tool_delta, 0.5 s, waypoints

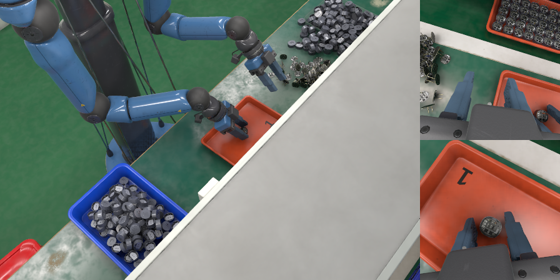R -26 1309 912, 58 81 0, 0 0 -100, 42. L 95 1194 1014, 52 77 -38, -58 0 -82, 47. Camera 1330, -9 83 56, 99 11 0

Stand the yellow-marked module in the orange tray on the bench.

R505499470500500500509
